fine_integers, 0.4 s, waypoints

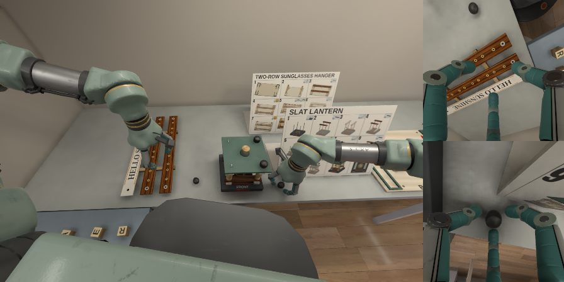R 409 -237 820, -1 -1 -100, -6 -100 1, 41, tips 0 -29 147, 25 14 146, -25 14 146. L 362 236 999, -1 0 -100, -98 -19 1, 62, tips 0 39 147, 34 -19 147, -34 -19 146. Base. Head 8 50. Camera 102 11 1429, 63 9 -77, 14 -99 0
40893,-23747,81994,31343,-901,-167,4132,0,-2868,14678,2494,1396,14625,-2489,1432,14643,36195,23592,99850,24163,-20030,-71,6156,0,3854,14664,3389,-1926,14694,-3358,-1946,14647,0,0,0,1415,8802

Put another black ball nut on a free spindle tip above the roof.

40786,-23755,81718,31449,-907,-53,2539,0,-1668,14678,1494,896,14625,-1489,832,14643,36185,23572,99865,24162,-20028,-59,6148,0,3859,14626,3354,-1935,14654,-3346,-1931,14699,-1,-4,0,1424,8804
